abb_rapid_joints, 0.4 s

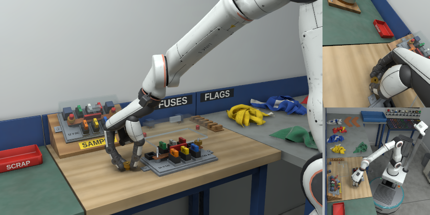R joints 40 8 117 21 33 -57, 521 -294 26, -7 2 -100, 97 -25 -7, 16, tips 21 47 176, 34 83 178, 9 86 178, -14 58 84, -30 57 76. Torso joints 402. Base. Camera 310 536 415, 12 -96 -26, -99 -12 -2
MoveAbsJ [39.8,8.0,116.5,21.3,33.1,-56.9], vmax, fine, tool0;
g_MoveTo 15.5;
Set_thumb [20.9,47.5,176.3];
Set_index [34.0,82.6,178.3];
Set_middle [9.1,86.0,177.6];
Set_ring [-13.9,57.8,83.5];
Set_little [-30.0,57.2,75.6];
Set_torso [402.1];
Set_base [0.0,0.0,0.0];

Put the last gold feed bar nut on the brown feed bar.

MoveAbsJ [44.3,2.0,116.1,16.7,41.6,-59.0], vmax, fine, tool0;
g_MoveTo 0.8;
Set_thumb [22.4,58.5,173.3];
Set_index [33.0,76.6,176.3];
Set_middle [8.6,80.5,175.6];
Set_ring [-14.2,60.0,79.8];
Set_little [-30.2,58.7,72.6];
